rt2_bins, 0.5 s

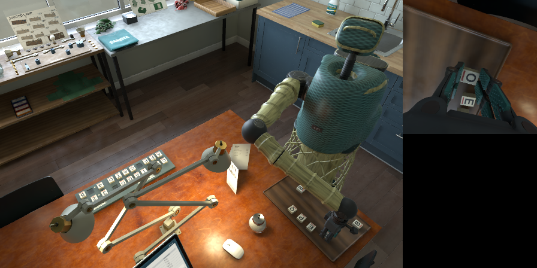R 590 311 47, 0 0 -100, 98 -20 0, 35. Base. Camera 1390 314 1301, -50 -50 -71, -68 73 -3

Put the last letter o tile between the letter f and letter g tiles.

0 126 77 187 128 129 42 206 128 128 128
